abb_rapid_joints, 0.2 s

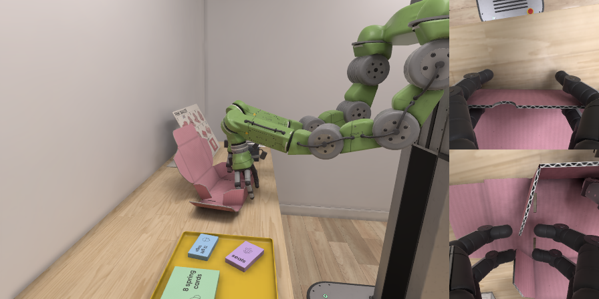R joints -8 12 44 53 126 140 54, 567 -128 37, 0 -1 -100, 18 98 -1, 25, tips 18 -21 130, 18 20 130, -18 18 130, -18 -20 130. L joints -21 20 40 42 116 156 34, 508 22 22, -25 5 -97, 18 98 0, 83, tips 19 50 146, 18 -50 146, -18 -50 146, -18 50 146. Torso joints 666. Base. Camera 500 915 418, 11 -96 -26, -99 -12 1
T_ROB_R: MoveAbsJ [-8.3,11.7,44.3,52.6,125.6,139.9,54.4], vmax, fine, tool0;
T_ROB_R: g_MoveTo 25.0;
T_ROB_R: Set_thumb [18.2,-21.3,130.5];
T_ROB_R: Set_index [18.4,19.7,130.1];
T_ROB_R: Set_middle [-18.4,17.7,130.5];
T_ROB_R: Set_ring [-18.4,-19.6,130.1];
T_ROB_L: MoveAbsJ [-20.9,19.9,39.5,42.0,115.8,156.2,34.3], vmax, fine, tool0;
T_ROB_L: g_MoveTo 83.3;
T_ROB_L: Set_thumb [18.9,49.5,146.1];
T_ROB_L: Set_index [18.4,-49.7,146.5];
T_ROB_L: Set_middle [-18.4,-50.1,146.3];
T_ROB_L: Set_ring [-18.4,50.1,146.4];
Set_torso [665.8];
Set_base [0.0,0.0,0.0];

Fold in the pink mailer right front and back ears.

T_ROB_R: MoveAbsJ [-8.7,13.0,43.3,52.0,126.0,139.4,55.1], vmax, fine, tool0;
T_ROB_R: g_MoveTo 18.0;
T_ROB_R: Set_thumb [18.2,-17.3,130.5];
T_ROB_R: Set_index [18.4,15.7,130.1];
T_ROB_R: Set_middle [-18.4,12.7,130.5];
T_ROB_R: Set_ring [-18.4,-20.7,131.2];
T_ROB_L: MoveAbsJ [-20.7,21.8,35.5,41.3,117.4,154.5,35.6], vmax, fine, tool0;
T_ROB_L: g_MoveTo 84.1;
T_ROB_L: Set_thumb [18.9,49.5,146.0];
T_ROB_L: Set_index [18.4,-49.7,146.4];
T_ROB_L: Set_middle [-18.4,-54.2,148.0];
T_ROB_L: Set_ring [-18.4,46.9,147.7];
Set_torso [664.5];
Set_base [0.0,-0.1,0.0];
